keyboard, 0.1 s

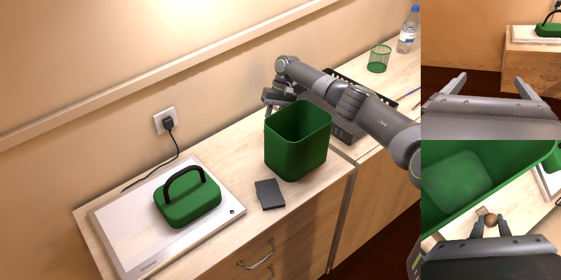R 128 846 961, -28 91 -32, -94 -32 -8, 29. L -171 778 14, -59 50 63, 77 12 63, 110. Camera 940, -7 68 73, 99 11 0

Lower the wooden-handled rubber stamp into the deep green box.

R> a4 r21 w1 i1 q2 j1 x29
